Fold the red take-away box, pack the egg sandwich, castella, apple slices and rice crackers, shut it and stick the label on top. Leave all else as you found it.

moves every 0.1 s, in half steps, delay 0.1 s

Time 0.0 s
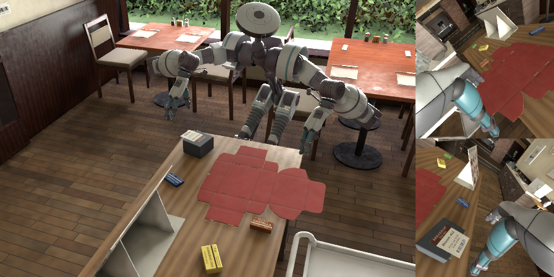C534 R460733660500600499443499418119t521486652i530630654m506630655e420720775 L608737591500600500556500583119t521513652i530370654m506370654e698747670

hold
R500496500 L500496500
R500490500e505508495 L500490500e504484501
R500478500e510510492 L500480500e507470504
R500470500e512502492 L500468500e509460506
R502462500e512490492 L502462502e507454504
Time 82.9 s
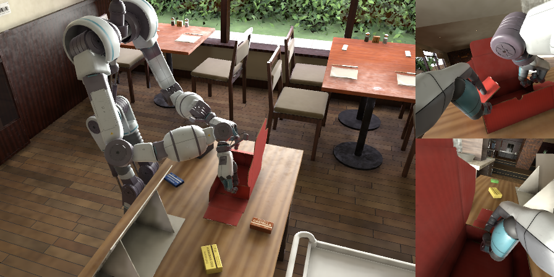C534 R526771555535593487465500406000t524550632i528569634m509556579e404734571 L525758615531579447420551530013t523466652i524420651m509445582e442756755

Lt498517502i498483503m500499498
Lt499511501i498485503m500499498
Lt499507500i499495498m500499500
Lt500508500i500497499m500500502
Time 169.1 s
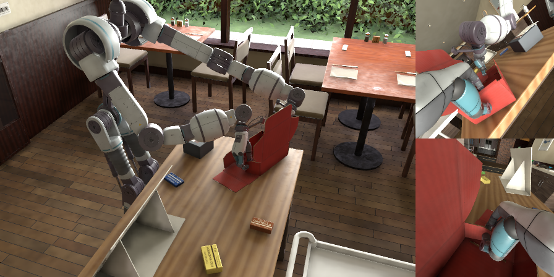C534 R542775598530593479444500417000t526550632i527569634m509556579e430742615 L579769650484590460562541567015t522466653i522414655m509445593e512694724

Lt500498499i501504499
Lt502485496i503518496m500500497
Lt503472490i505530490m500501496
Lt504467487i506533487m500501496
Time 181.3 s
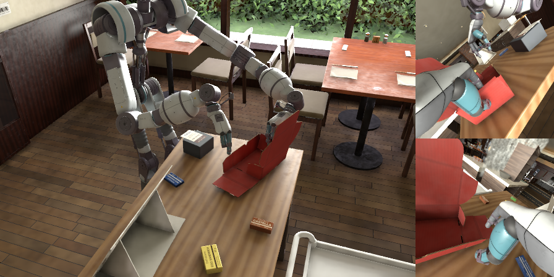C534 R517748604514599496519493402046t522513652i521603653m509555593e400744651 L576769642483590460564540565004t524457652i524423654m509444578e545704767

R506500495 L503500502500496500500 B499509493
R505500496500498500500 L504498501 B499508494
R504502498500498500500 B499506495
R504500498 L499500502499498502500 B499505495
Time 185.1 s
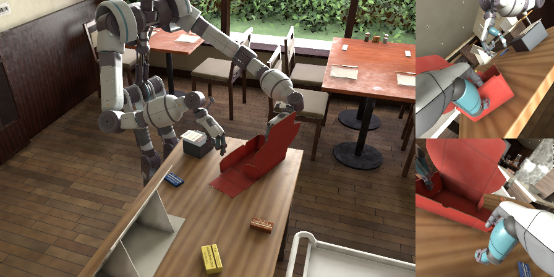C534 R504762616505600500562497421046t522513652i521603653m509555593e378744652 L576771642482590459563542565001t523453650i528420655m509444578e548706768

R516526448498468499500
R534506436498468499500
R542504446500470500500i500502500
R550500462501470498500
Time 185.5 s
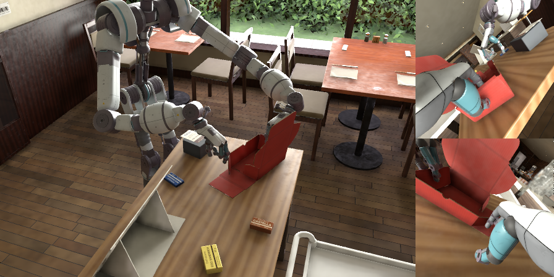C534 R508767607504600500577496436045t522513652i521601653m509555593e374740646 L576771642482590460563542565001t523453650i528420654m509444578e548706768

R553500476499470497500
R551500493499470497500i501502500
R546500507498468499500i501502500
R537500516498464499500
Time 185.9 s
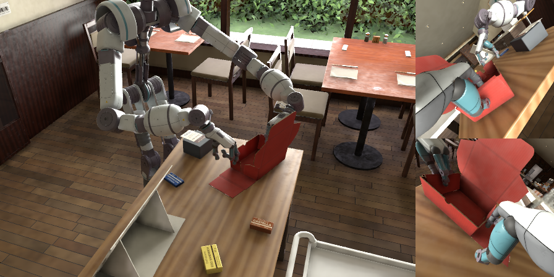C534 R517767604505600500589496454046t522513652i521603653m509555593e381735639 L576771642482590460563542565001t524453650i528420654m509444578e548706768

R530502520498462499500
R520502524500462500500
R514502526500460500500
R507502522501460498500
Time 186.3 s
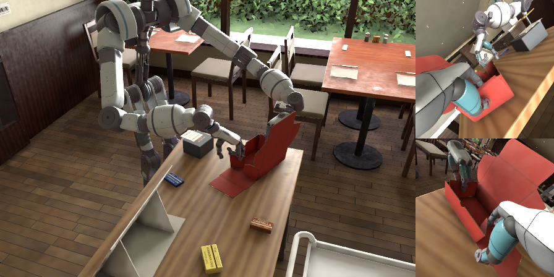C534 R522766609504600499598496480046t522513652i522604653m509555593e385731635 L576771642482590460563542565001t524453650i528420654m509444578e548706768

R500504517501462498500
R495506511500464500500
R495504504500464500500
R501502474500466500500
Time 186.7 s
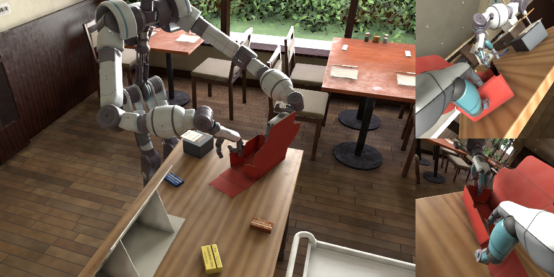C534 R522767613505600499600495507046t522513652i522604653m509555593e384727632 L576771642482590460563542565001t524453650i528420654m509444578e548706768

R507500444500466500500i500499500
R502500426500466500500i500498501
R489502427500466500500i499498501
R478498434500466500500
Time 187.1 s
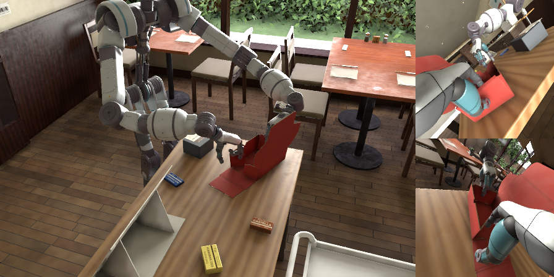C534 R522766603505600500595495531046t522513652i522604654m509555593e389721627 L576771642482590460563542565001t524453650i528420654m509444578e548706768

R472486442499466502500
R476456457499466502500i501500499
R482436466498468499500i501499497
R484454453501470488500t500504494i501496492
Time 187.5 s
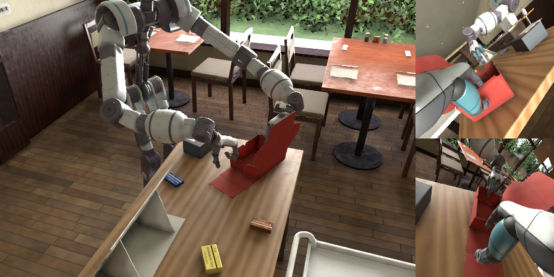C534 R516760593506600500584495553045t522513652i521602653m509555593e392715622 L576771642482590460563542565001t524453650i528420654m509444578e548706768

R480494430505474479500t502508486i502493487
R477528414508476474500t502510482i502492485
R477542409508478474500t501504490i501497492
R481568422504484483500t501504495i501497496
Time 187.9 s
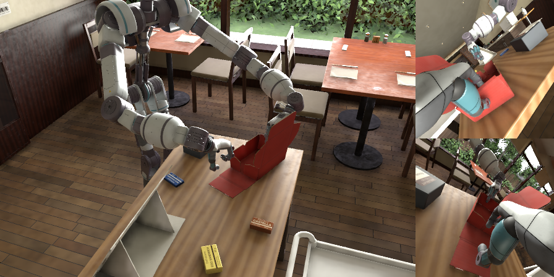C534 R512758579521598506571481568030t524523636i524593637m509555593e395711619 L576771642482590460563542565001t524453650i528420654m509444578e548706768

R488584440501492491500t500504499i500497500m500500499
R494564467t500500499i500499499m500500501
R500528486t500499501
Rt500500499i500500499m500500501
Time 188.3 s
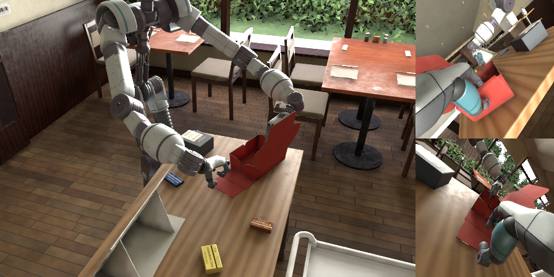C534 R509770569528596509565474571027t524525634i525591636m509555593e405708620 L576771642482590460563542565001t524453650i528420654m509444578e548706768

hold
hold
hold
R502508497
R501510498
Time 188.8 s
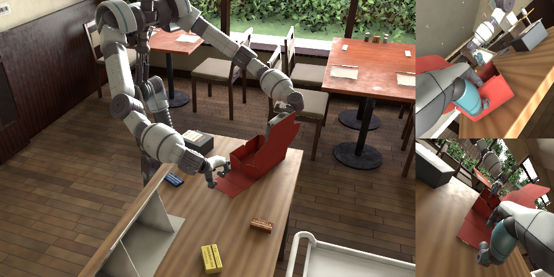C534 R509770569527596508566475571027t524526633i525591635m509555593e405708620 L576771642482590460563542565001t524453650i528420654m509444578e548706768

R501512498
hold
hold
hold
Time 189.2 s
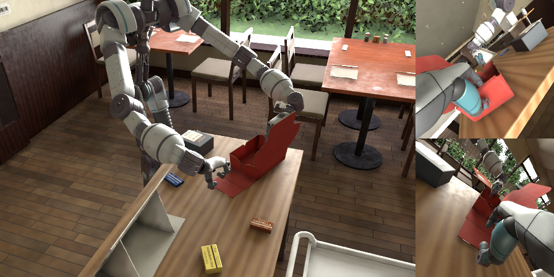C534 R509771569527596508566476571027t524526633i525591635m509555593e405709620 L576771642482590460563542565001t524453650i528420654m509444578e548706768

R503538499
R502570501
R503576502
R506548499
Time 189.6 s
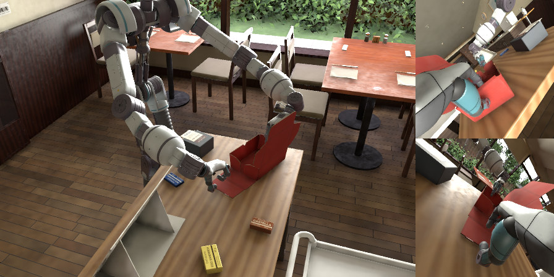C534 R509778570527596509566475571027t524526633i525591635m509555593e408709622 L576771642482590460563542565001t524453650i528420654m509444578e548706768

R509524504
R512522511
R519522518t500499501
R523518523t501499502e501510506
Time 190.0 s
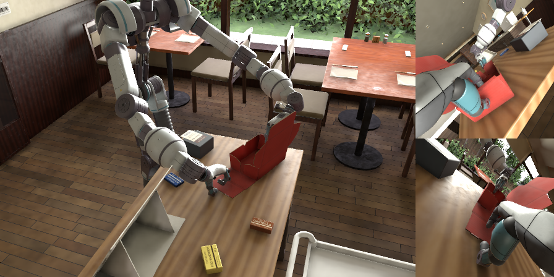C534 R510782571526596507566477571026t523526632i525591635m509555593e411709623 L576771642483590459563542565001t523454650i528420654m509444578e548706767

R518510517e496508502
R513502513505498496500t502500502e497506501 L495532497
R512492511
R514482512506498495500t503502500
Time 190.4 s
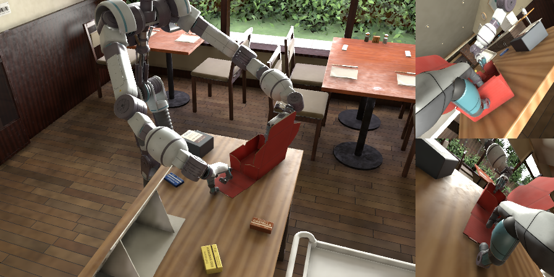C534 R512781572526596507566477571029t523524634i525591635m509555593e409710623 L576771642482590460563542565001t523453650i528420654m509444578e548706768

R515472513506500495500t503504499
R519466515506500495500t501506497
R522466520t501507496
R525472524t500508496
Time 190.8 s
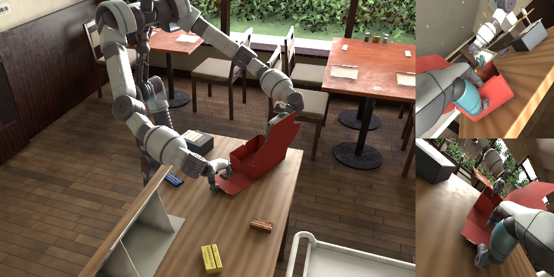C534 R513775573528595509565474571032t525521636i525591635m509555593e407711622 L576771642482590460563542565001t524454650i528420654m509444578e548706768

R521488522t500508496
Rt500508497
R512514511t501506499
hold
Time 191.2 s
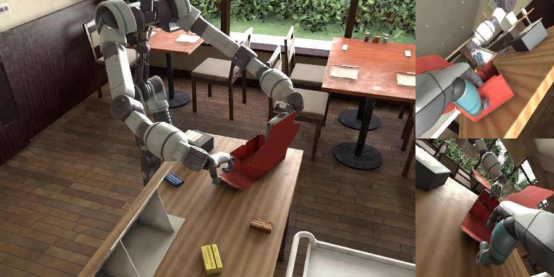C534 R515769575529595509565473571026t524526631i525591635m509555593e405710622 L576771642483590460563542565001t523453650i528420654m509444578e548706768

hold
hold
R519504518503500499500t501502502
R528492526504500498500t501502503
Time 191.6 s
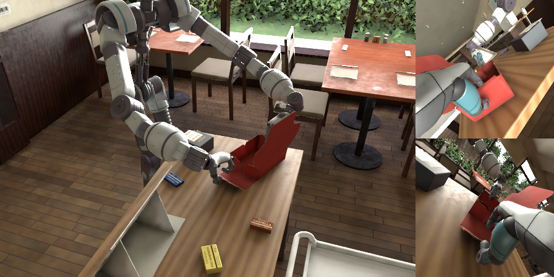C534 R515769576529595510565473571025t524528630i525591635m509555593e406710622 L576771642483590460563542565001t523453650i528420654m509444578e548706768

R533490533t501501504
R528496529t501500504
R505496503495500507500t501499505
R479500474488500514500t501498505
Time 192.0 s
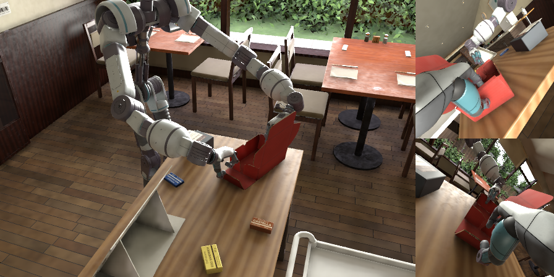C534 R519765580529595511565472571023t524529631i525591635m509555593e406711623 L576771642482590459563542565001t523453650i528420654m509444578e548706768

R462518452493500507500t502498504
R457538449501500498500t500498499
R461568454507500493500
R477576467511500491500t499499498
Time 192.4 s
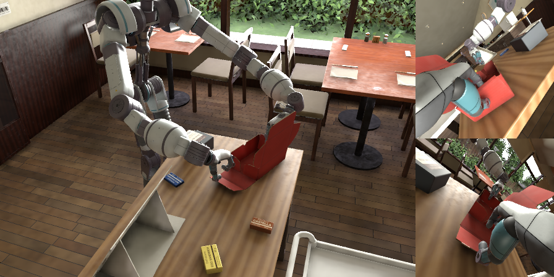C534 R512767573525597506566478572026t525527636i525591635m509555593e404709621 L576771642482590460563542565001t523453650i528420654m509444578e548706768

R497572491511502491500
R515552513510502492500
R527528528506500495500
R535500531504500498500
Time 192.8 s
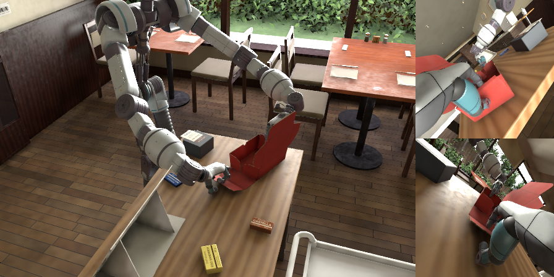C534 R511780571532594514564468570027t524526634i525591635m509555593e411709623 L576771642482590460563542565001t524453650i528420654m509444578e548706768

R533476530503500499500e483512503
R531448526
R528428526498500503500
R528426529495500504500
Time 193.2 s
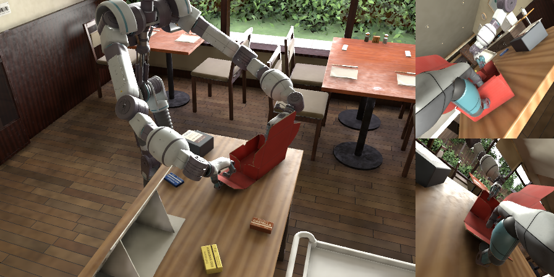C534 R517774577533593515564466569027t524526634i525591635m509555593e409711624 L576771642482590460563542565001t524453650i528420654m509444578e548706768

R521452519t500500499
hold
hold
R502506497
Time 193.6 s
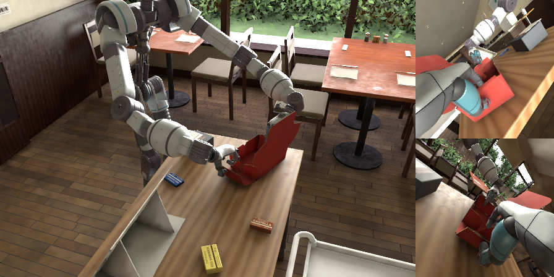C534 R521763582531594512564470570027t524525633i525591635m509555593e405712623 L576771642482590460563542565001t524453650i528420654m509444578e548706768

Rt500501500
R506500502
R520482516501500503500
R538462536498500503500
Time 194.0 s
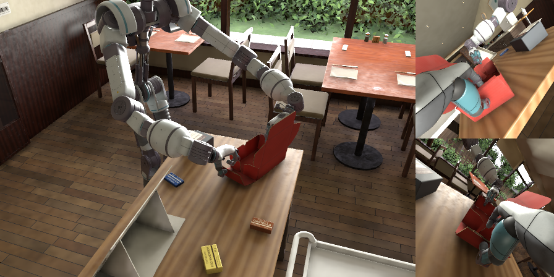C534 R521763582532594513564469570027t524526633i525591635m509555593e406712623 L576771642482590460563542565001t524453650i528420654m509444578e548706768

R548452550
R550460554e511498502
R554476556
R555488555
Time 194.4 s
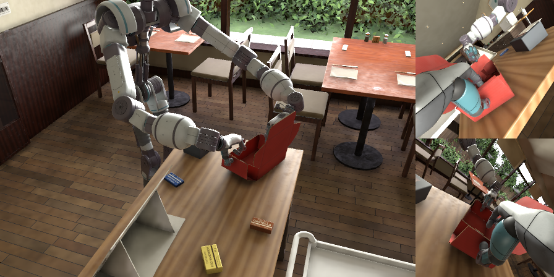C534 R529754591530595511565471570027t524526633i525591635m509555593e407712623 L576771642482590460563542565001t524453650i528420654m509444578e548706768

R554504556
R553514553
R551526550497500505500
R545532543492500509500
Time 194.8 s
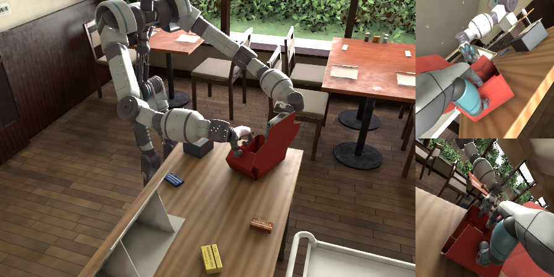C534 R540753603530595512565471570026t524526633i525591635m509555593e412713627 L576771642482590460563542565001t524453650i528420654m509444578e548706768

R536530532492500509500
R519520515494500505500t501497501i500502500
R486488481501500498500t499493506i499505505
R457454449508500491500t500487514i498505509
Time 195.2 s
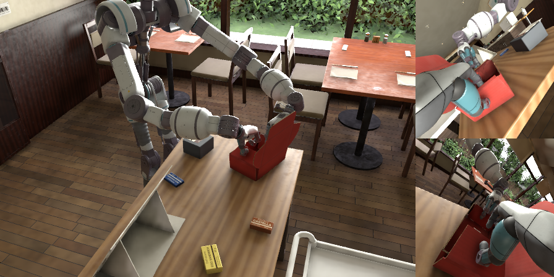C534 R546757610525597506566478572026t524526633i525591635m509555593e418714629 L576771642482590460563542565001t524453650i528420654m509444578e548706768

R434448423512500489500t496485517i497509515e448486467
R427460416510500492500t496490513i498507512
R425472412506502499500t497498506
R429476412501504503500t499504501i500501502
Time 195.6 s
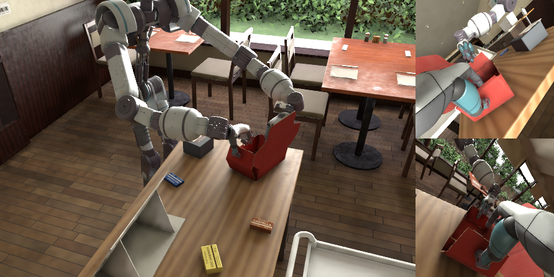C534 R535748598530595511565471570049t521509651i521602651m509555593e409711624 L576771642482590460563542565001t524453650i528420654m509444578e548706768

R429484412494504508500t501504500
R429494412489502512500t502501499
R430504411485500514500
R435516411485498514500t500499500
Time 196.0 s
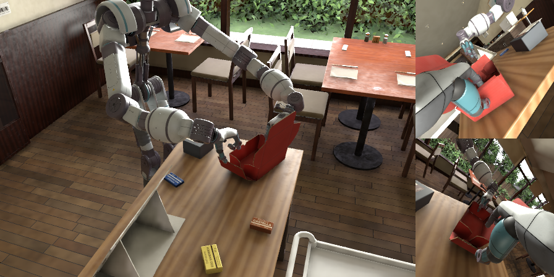C534 R519743581526596507568476570046t521513652i521603653m509555593e401706618 L576771642482590460563542565001t524453650i528420654m509444578e548706768

R442544422490496510500e491474482
R452568436495496507500e498486492
R471556461
hold
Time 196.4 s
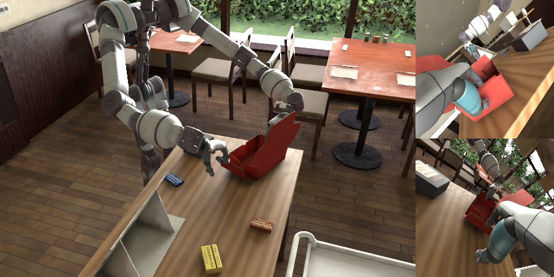C534 R506751565520598501567486573047t521512652i521603653m509555593e399701614 L576771642482590460563542565001t524453650i528420654m509444578e548706768

hold
R503504499
R501506498500500500500
R502506497
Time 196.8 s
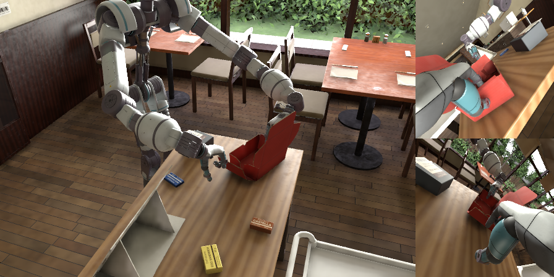C534 R505753563519598501567486573047t521512652i521603653m509555593e399701614 L576771642482590460563542565001t524453650i528420654m509444578e548706768

R516512509
R539526534
R556522556
R562496562501500498500
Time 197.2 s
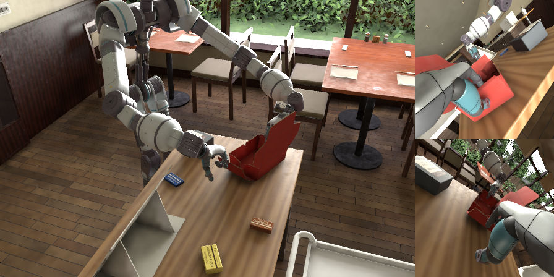C534 R508755566520598501567486573047t521512652i521603653m509555593e400703615 L576771642482590460563542565001t524453650i528420654m509444578e548706768

R563476560502500497500
R562482562503500495500
R561498564502500494500
R559512562501500491500e512522518
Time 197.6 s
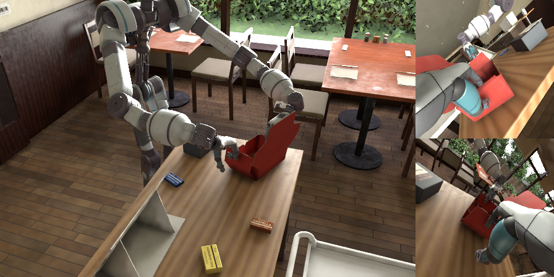C534 R520752580522598502567484573046t521512652i521603653m509555593e404706618 L576771642482590460563542565001t524453650i528420654m509444578e548706768

R554522556501502491500
R549532548502502494500
R543542544502500494500
R533546533500500493500
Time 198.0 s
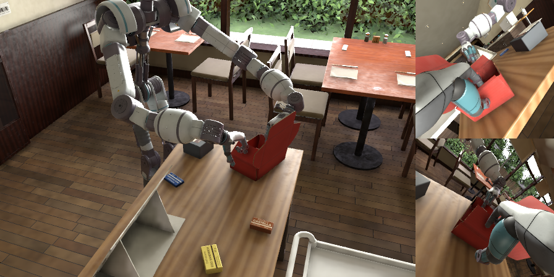C534 R531755592527596502566480572046t521512652i521603653m509555593e407711623 L576771642482590460563542565001t524453650i528420654m509444578e548706768

R524544521500502493500
R514538512499502494500
R506534502498502496500
R499528494499502494500
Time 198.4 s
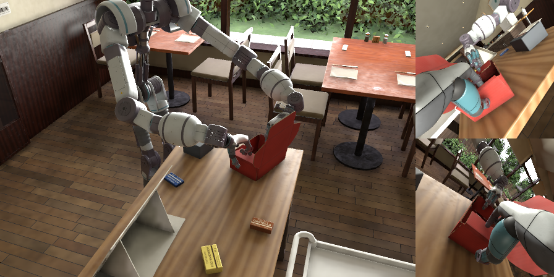C534 R536762598531595502566477572046t521512652i521603653m509555593e408716627 L576771642482590460563542565001t524453650i528420654m509444578e548706768

R497526491i500500501
R497526493499500497500
R498522492
R495520489i501499500
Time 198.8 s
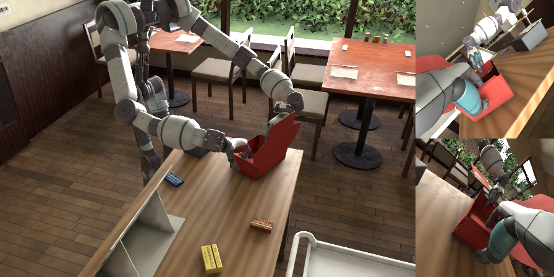C534 R536767597534594501566475571047t521512652i521604654m509555593e407718628 L576771642482590460563542565001t524453650i528420654m509444578e548706768

R491514484
R488512482503500499500i501498500
R490512483
Rt499500500
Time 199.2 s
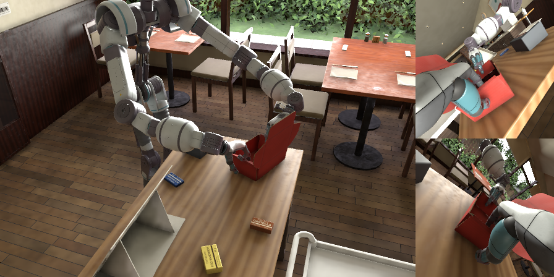C534 R534768595535594502565474571048t521512652i521607653m509555593e406719629 L576771642482590460563542565001t524453650i528420654m509444578e548706768

Ri500493500m500499500
Ri500491499
Rt501500500i500490499
R500508493 L497522498t501487496i500518495
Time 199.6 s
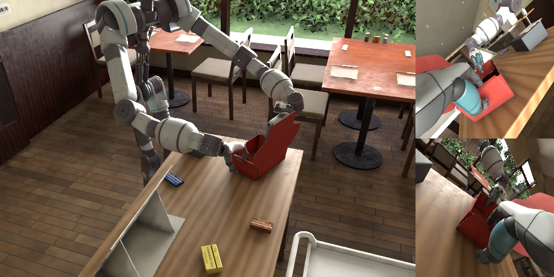C534 R533769595535594502565474571049t520512652i521608653m509554593e406719629 L576771642482590459563542565001t524453650i528420654m509444578e548706768

R500508493499500502500i501490500m499500500 L500506500500500500500t501500500i500501500
R500508493498500503500 L501496503501498498500t500501500i501500500
R500508493497500505500i501490500 L497494508503494495500i501500500
Ri501490500 L497492508504492491500t500500499i500501499
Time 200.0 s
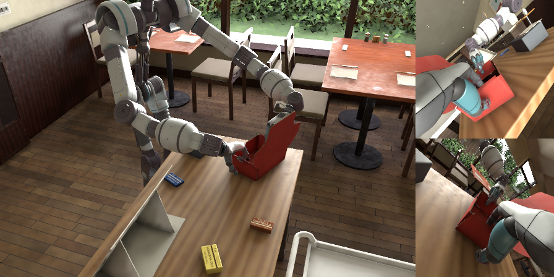C534 R534769594535594502565474571047t521512652i521605653m508554592e406719628 L576770642483590460563542566004t524455650i528417655m509444578e549706770

R498508496497502505500 L500500510505494489500t500501500
R499508497t499500500m501500501 L506504509507498490500t500506501i499498499m500500501
R499508497497500505500 L507506507507500490500t499515502i497494499m500501506e512484508
Rm501501501 L508506506506498492500t498519503i496490499m500500507e510484510
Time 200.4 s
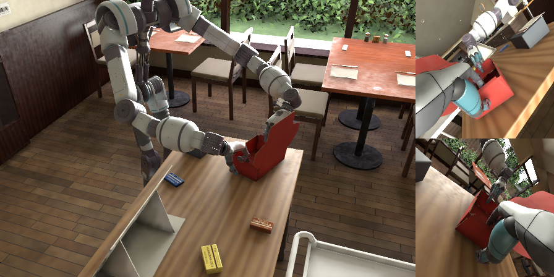C534 R534769594533594500566477572046t521512652i521602653m508554593e407718628 L576769643491592462563535569008t524456650i528413655m509444578e551705775

R498508496498500503500 L505506506507498490500t498519502i496488499m500500507
R499508497498502503500t501500500m500501501 L505504506507500490500t499513501i494490499m500500507
R498510499497502505500i501496500 L505504503507500490500i494494499m500501506
R498510499497500505500 L505506503506498492500i495498499m500501505
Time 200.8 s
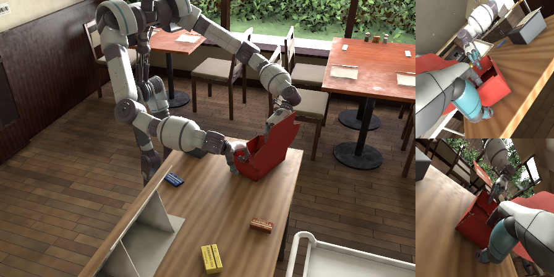C534 R534769593531595498566480572045t520512652i522600653m509555593e407717627 L578769644498594466565527571037t521478653i523397654m509445588e553701777

R498510499498500503500i501498500m499500501 L505506503507498490500i497501500
R499510497498500503500i500498500 L505506503507500490500i498503500
R499510497497500505500i500499500 L503504502507500490500i498505500
R498508496492500509500 L505504503511500488500i498507500
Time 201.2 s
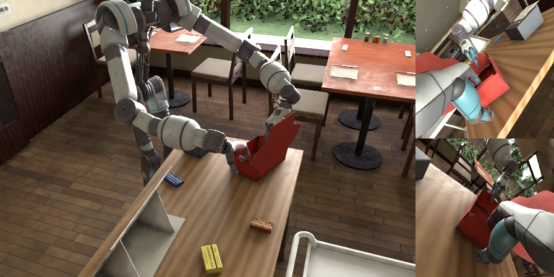C534 R534768593530595496567482572045t521512652i522600653m508555593e407717627 L579769645504595470566520573041t522481653i520393654m509446593e554699777

R494506491484500516500i499500500 L507500507517500482500i499508500
R489504488480502518500 L510500510520500482500i499509501
R487504484485502514500 L514502515516498487500i499510501
R486506485492500509500 L515506517510498492500i500513500
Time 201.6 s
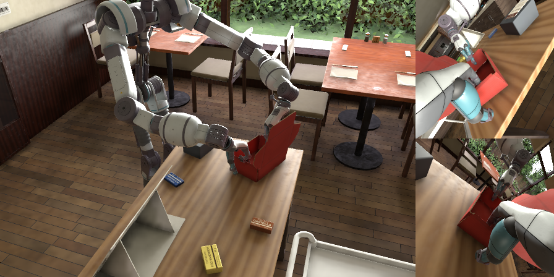C534 R533768592522597487568494573048t521512652i521606653m508555594e408714625 L581768646515597479567506574042t522481653i520393654m509446593e557694777

R485506483m501499500 L519508518i501516500
R487508484i501488501 L518508517i501520500
Ri502484501 Li502524500
Rt498500500i502480501m500500499 Li502526499
